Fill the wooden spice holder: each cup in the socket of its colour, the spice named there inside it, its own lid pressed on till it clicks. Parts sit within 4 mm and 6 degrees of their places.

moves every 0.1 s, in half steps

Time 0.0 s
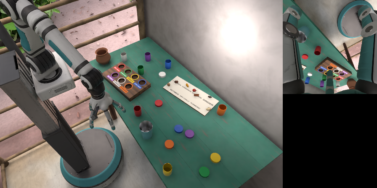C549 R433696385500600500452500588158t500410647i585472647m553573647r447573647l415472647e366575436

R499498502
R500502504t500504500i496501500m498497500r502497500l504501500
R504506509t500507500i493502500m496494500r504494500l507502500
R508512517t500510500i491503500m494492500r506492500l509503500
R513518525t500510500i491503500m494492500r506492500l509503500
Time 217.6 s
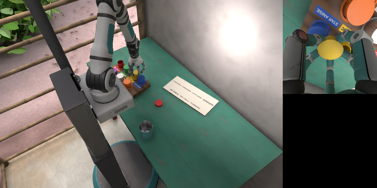C549 R463746513501600499464501593048t500467646i533489646m520526646r482525646l471491646e449593468

R460498555
R476498534
R489498514
hold
Rr514483490l522505489
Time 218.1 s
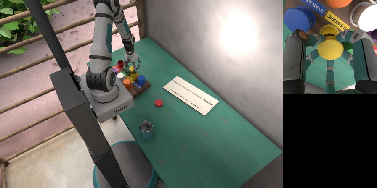C549 R457746522500600500464500593048t500467646i533489646m520526646r482525646l471491646e445596471

hold
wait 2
R500498496
R502498494
hold
hold
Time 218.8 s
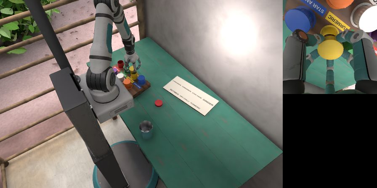C549 R457746522500600500464500593048t500467646i533489646m520526646r482525646l471490646e446595471

hold
R501508498
R501520498
R503524499
R501524498
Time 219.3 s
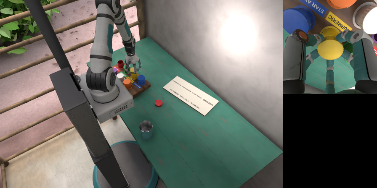C549 R458751522500600500464500593048t500467646i533489646m520526646r482525646l471490646e446598474

R501524498
R499526497
R499526497
R499524497
R499518497
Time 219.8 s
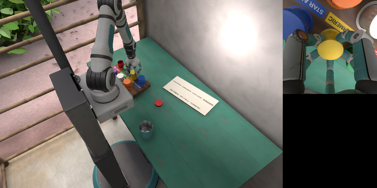C549 R458756522500600500464500593048t500467646i533489646m520526646r483525646l471490646e447602477

R500522496r513481489l522507489
hold
hold
hold
R499508494t500512496i483506494m489486493r510486493l517505493
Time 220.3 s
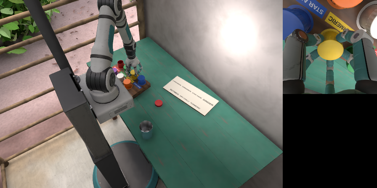C549 R458757522500600500464500593048t500467646i533489646m520526646r482525646l471490646e448603478

R499500494t500504498i494502498m496495498r504495498l506502498
R499500494t500499500i500500501m501500500r501500500l501500500
R499500494i501500500r500500499l500500499
Rm500501500r500500499
Rt500499500l500500499
Rt500497500i502499500m501502500r499502500l498499500
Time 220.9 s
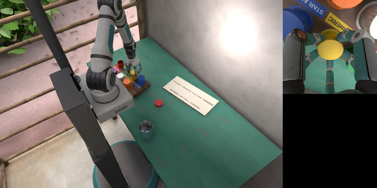C549 R458756522500600500464500593053t500464646i535488646m521528646r481527646l468490646e447602477

Rt500492500i507498500m504506500r494507501l491497501
Ri508498500m505507500r493509501l489496501
Rt500496500i505499500m503505500r495506500l493498500
Ri501500500m501502500r498503500l498499500
hold
hold
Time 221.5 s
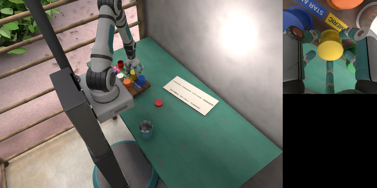C549 R458757522500600500464500593070t500457646i541487646m525534646r475535646l459487646e447603477

R499484497
R500466496
R507450485
R518444471
R533456448
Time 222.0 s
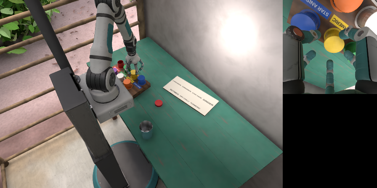C549 R460747519500600500464500593070t500457646i541487646m525534646r475535646l460487646e447595471

R547476426
R554490416
R555496414
R555498414
R555498414
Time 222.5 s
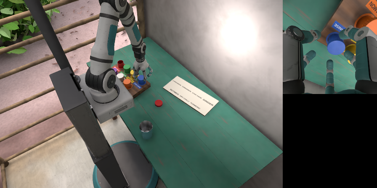C549 R476744495500600500464500593070t500457646i541487646m525535646r475535646l460487646e456589459

R555498414
R555498414
R555500414
R554504416
R553514417
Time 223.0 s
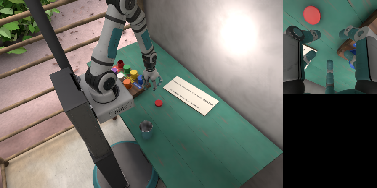C549 R490744475500600501464499593070t500457646i541487646m525535646r475535646l460487646e466586448

R552524419
R541540432
R531554448
R518552471
R509540487
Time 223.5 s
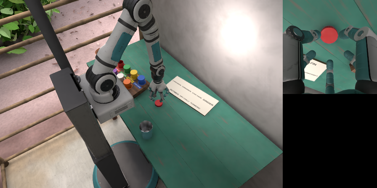C549 R501757459500600500464500593070t500457646i541487646m525535646r475535646l460487646e481594445

R502522494
hold
hold
hold
R500514500
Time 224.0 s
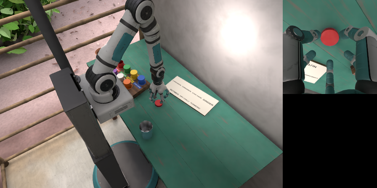C549 R501759459500600500464500593070t500457646i541487646m525535646r475535646l460487646e483597446

R500530500
R499542497
R499546497
R499542497
R498534499t500501500i499500500m499499500r501499500l501501500
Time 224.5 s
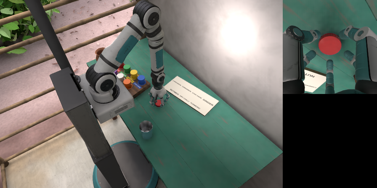C549 R501771459500600500464500593070t500457646i541487646m525534646r475535646l460487646e490606451

R498526496t500504500i496501500m497496500r502496500l504502500
R499518497
Rt500504500i496501500m497496500r503497500l504501500
Rt500504500i496501500m497496500r503497500l504501500
Rt500504500i496501500m497496500r503497500l504501500
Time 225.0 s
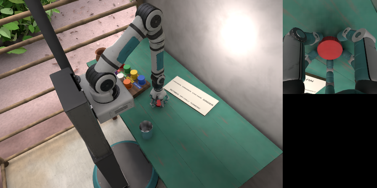C549 R501774459500600500464500593057t500464646i536488646m521529646r478530646l465489646e492610453

Rt500504500i496502500m497496500r502496500l504501500
Rt500504500i496502500m497496500r502496500l504501500
Rt500499500i496501500m501500500r502496500l499500500
Ri499500500m500501500r500501500l499500500
Rt500506498i493502497m494492496r505494497l509503497
R499496497t500514495i484506493m489485492r510486493l518506493
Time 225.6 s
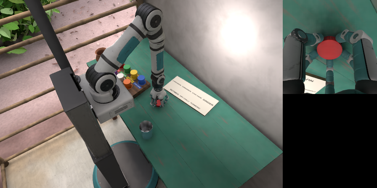C549 R501774459500600500464500593052t500465646i532489646m519527646r480527646l467489646e492610453

R498480499t500517493i478507489m486480489r514481489l524508489
R497456501i479507490l522507490
R493428507
R485410516r513483491
R472410532
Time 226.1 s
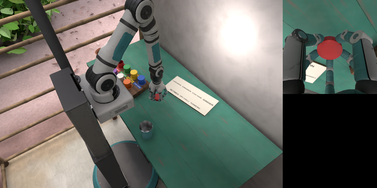C549 R498757462500600500464500593049t500467646i531490646m519526646r481526646l469490646e482597449

R460420551
R451442566
R443464575
R438482582
R436492585
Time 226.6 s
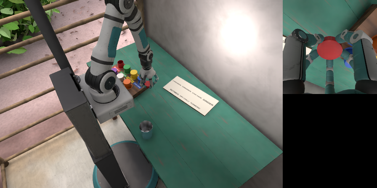C549 R483746482501600499464501593049t500467646i531490646m519526646r481526646l469490646e463587452

R436498585
R436500582
R436500582
R436500585
R436500585
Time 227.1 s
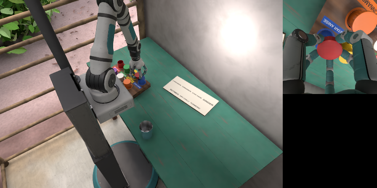C549 R467746504501600499464501593049t500467646i531490646m519526646r481526646l469490646e452591464

R437498583
R437498583
R437498583
R437500583
R437500583
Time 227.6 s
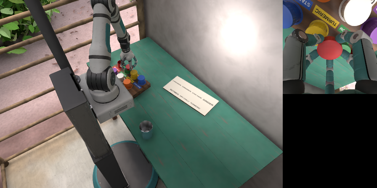C549 R450746528501600500464501593049t500467646i531490646m519526646r481526646l469490646e441597474

R436498582
R437496581
R440498578
R445498572
R458498554r514484491l522506490
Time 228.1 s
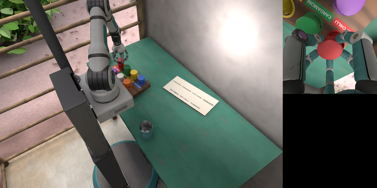C549 R431746552500600499464501593049t500467646i531490646m519526646r481526646l469490646e432607483

R474498533
R487498513
hold
hold
hold
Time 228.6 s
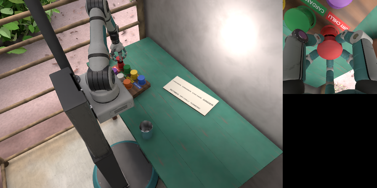C549 R429746555500600500464500593049t500467646i531490646m519526646r481526646l469490646e430609484

R501508498
R501518498
R501524498
R499524497
R499524497
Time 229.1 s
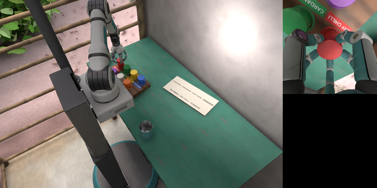C549 R429752555500600500464500593049t500467646i531490646m519526646r481526646l469490646e430612486

R500524496
R499524497
R499522497
R499518497
R499520497
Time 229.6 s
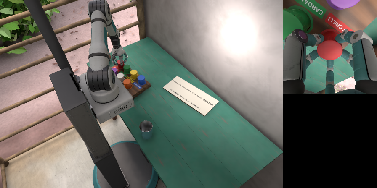C549 R429756555500600500464500593049t500467646i531490645m519526646r481526645l469490646e430616489

R499520497r512482491l521507490
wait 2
R500518496
R500516496t500512496i484506494m489486494r510487494l516505494
R500508496t500504498i494502498m496495498r503495498l506502498
R500500496t500499500i500500501m500500501r500500501l500500501
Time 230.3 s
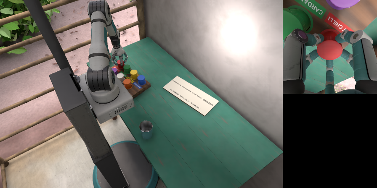C549 R429756555500600500464500593049t500466646i531489646m519526646r481526645l468490646e430616489

R500498496i501500500m500501500r500501500l499500500
hold
Rt500499500i500500499m500500499r500500499l500500499
Rt500497500i502499500m502502500r498502500l498499500
Rt500493500i507498500m505507500r495506500l493498500
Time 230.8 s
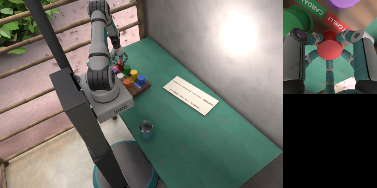C549 R429756555500600500464500593054t500464646i533489646m520528646r479528646l466489646e430616488

Ri507498500m505507500r495507500l492497500
Rt500496501i505499501r497505501l495498501
R499494497i503499501m502502501
R499476497t500496501i505499501m503504501r497504501l496499501
R500454493t500493500i507498500m504506500r496506500l493498500
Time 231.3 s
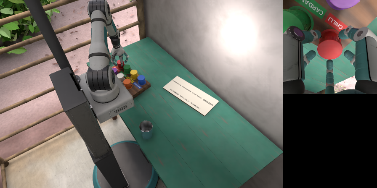C549 R429756555500600500464500593070t500457647i540487647m526535646r475535647l459487647e430614488

R500428481t500490500i510497500m506508500r494508500l490497500
R500410467t500489500i511497500m506509500r493509500l489496500
R501414443t500491500i509497500m505508500r495507500l491497500
R498434421m503505500r497505500
R499462405
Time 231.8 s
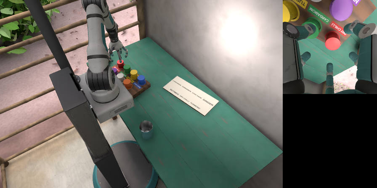C549 R429734543500600501464500593098t500443647i554482647m533546647r467546647l446482647e431596473

R500484396l499500500
R500494396
R500498403
R500498426
R500498452
